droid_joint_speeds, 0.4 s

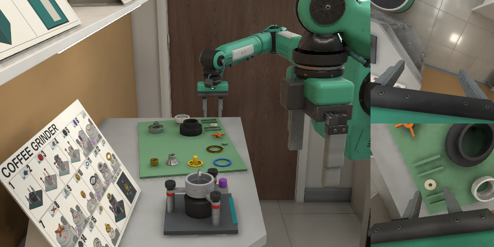R joints 87 93 -91 131 -94 87 -42, 376 -444 934, 0 -1 -100, 98 -17 0, 44. L joints 166 80 -137 99 -74 115 -162, 430 558 1201, 0 0 -100, 0 100 0, 110. Torso joints 608. Camera 674 1087 1457, -12 -93 -34, -99 13 -3

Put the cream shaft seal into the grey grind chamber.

[-0.03, -0.01, -0.02, 0.01, -0.04, -0.04, 0.02, 0.60, 0.00, 0.00, 0.00, 0.00, 0.00, 0.00, 0.00, 0.00, 0.000]
